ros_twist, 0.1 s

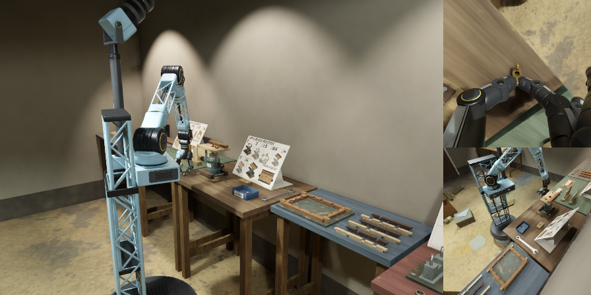R 370 543 868, -5 3 -100, -84 55 6, 0, tips 0 -12 175, 30 113 166, 0 10 177, -30 110 169. Base. Camera -189 -1561 1564, 36 90 -23, 93 -38 -1

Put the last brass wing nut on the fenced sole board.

twist: {linear: {x: 0.004, y: -0.001, z: 0.096}, angular: {x: 0.00, y: 0.00, z: 0.00}}
gripper: {position: 0.000}
thumb: {thumb_x: 0.000, thumb_y: 0.000, thumb_z: 0.000}
index: {index_x: 0.000, index_y: -0.026, index_z: 0.018}
middle: {middle_x: 0.000, middle_y: 0.000, middle_z: 0.000}
ring: {ring_x: 0.000, ring_y: -0.013, ring_z: 0.009}
cmd_vel: {linear: {x: 0.000, y: 0.000}, angular: {z: 0.00}}
